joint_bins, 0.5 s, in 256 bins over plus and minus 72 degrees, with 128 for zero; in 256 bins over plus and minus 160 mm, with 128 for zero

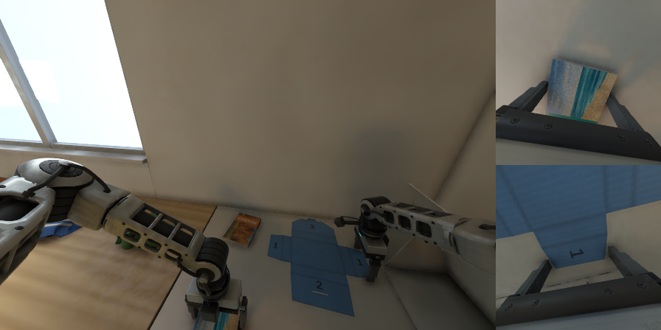R joints 82 21 -115 40 -78 68 -69, 589 -273 13, 0 -9 -100, 100 -4 0, 108. L joints 93 35 -125 116 -105 59 88, 347 137 17, 1 0 -100, 6 -100 0, 110. Torso joints 425. Base. Camera 130 19 532, 89 18 -41, 20 -98 0

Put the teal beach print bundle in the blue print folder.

128 128 128 128 128 128 128 250 127 129 128 132 124 129 132 255 129 128 128 128
